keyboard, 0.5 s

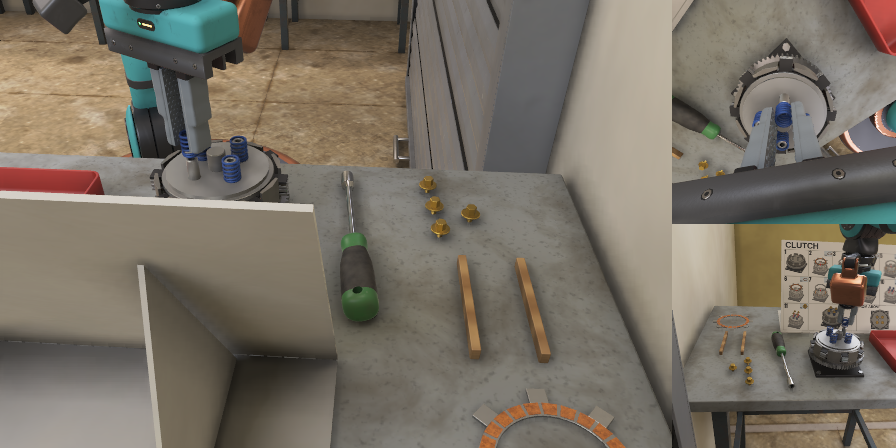R -134 268 485, 0 100 0, -84 0 54, 16. Camera 391, 0 61 79, 100 0 0

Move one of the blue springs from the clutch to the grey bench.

> d93 r11 s16 x16
